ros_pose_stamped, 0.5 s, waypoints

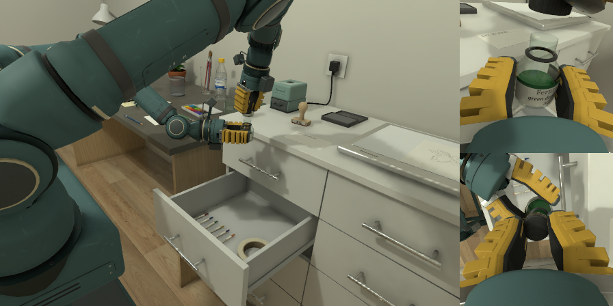R 635 2 445, 0 22 -97, 100 -1 0, 20. L 634 3 366, 67 -74 0, -74 -67 0, 38. Camera 58 -566 692, 61 67 -44, 75 -66 3
right_pose: {position: {x: 0.6345, y: 0.0024, z: 0.4452}, orientation: {x: -0.705, y: -0.700, z: -0.080, w: 0.079}}
right_gripper: {position: 0.0198}
left_pose: {position: {x: 0.6344, y: 0.0029, z: 0.3656}, orientation: {x: 0.646, y: -0.286, z: 0.647, w: 0.287}}
left_gripper: {position: 0.0379}

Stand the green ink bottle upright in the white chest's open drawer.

right_pose: {position: {x: 0.6360, y: -0.0006, z: 0.4268}, orientation: {x: -0.701, y: -0.704, z: -0.079, w: 0.079}}
right_gripper: {position: 0.0084}
left_pose: {position: {x: 0.6343, y: 0.0028, z: 0.3660}, orientation: {x: 0.646, y: -0.285, z: 0.647, w: 0.286}}
left_gripper: {position: 0.0281}
